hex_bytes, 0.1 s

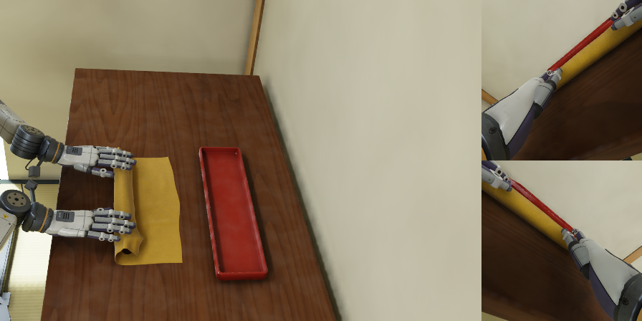R -209 1102 1028, 47 88 6, 87 -48 12, 31, tips 56 104 74, 28 147 90, 4 154 102, -17 146 95, -40 124 85. L -238 1103 1247, 47 88 6, -87 47 -11, 30, tips 55 -104 75, 27 -144 96, 4 -154 102, -18 -148 93, -40 -123 85. Base. Camera 1080, 8 61 78, 99 -13 0

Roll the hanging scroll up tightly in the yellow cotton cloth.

80089B850800800800B318008008008017ED8258008008007F47FD80880080080080075984D800800800B30800800800800800800800800800800800800800800800800800800
